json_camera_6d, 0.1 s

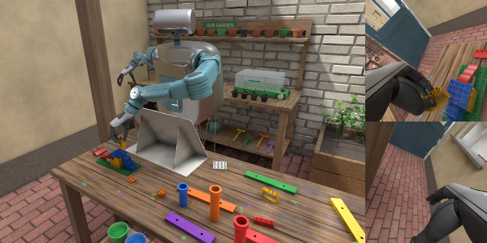R -418 -287 1789, 2 92 39, -90 19 -39, 96, tips 15 -12 123, 21 106 124, 4 106 125. L -278 81 1068, 2 92 40, 89 -20 41, 9, tips 15 -34 124, 24 -58 125, 6 -58 125. Base. Camera 654, -2 -92 -40
{"right": {"position": [-0.418, -0.287, 1.789], "rotation": [0.434, 0.347, -0.831, -0.901, 0.188, -0.392], "gripper": 0.096, "thumb": [0.015, -0.012, 0.123], "index": [0.021, 0.106, 0.124], "middle": [0.004, 0.106, 0.125]}, "left": {"position": [-0.278, 0.081, 1.068], "rotation": [-0.461, -0.345, 0.817, 0.887, -0.204, 0.415], "gripper": 0.009, "thumb": [0.015, -0.034, 0.124], "index": [0.024, -0.058, 0.125], "middle": [0.006, -0.058, 0.125]}, "base": [0.000, 0.000, 0.000]}

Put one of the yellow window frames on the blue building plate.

{"right": {"position": [-0.418, -0.288, 1.789], "rotation": [0.435, 0.347, -0.831, -0.900, 0.188, -0.392], "gripper": 0.096, "thumb": [0.015, -0.012, 0.123], "index": [0.021, 0.106, 0.124], "middle": [0.004, 0.106, 0.125]}, "left": {"position": [-0.296, 0.080, 1.074], "rotation": [-0.601, -0.308, 0.737, 0.799, -0.258, 0.544], "gripper": 0.000, "thumb": [0.020, -0.072, 0.105], "index": [0.020, -0.040, 0.117], "middle": [0.005, -0.040, 0.115]}, "base": [0.000, 0.000, 0.000]}
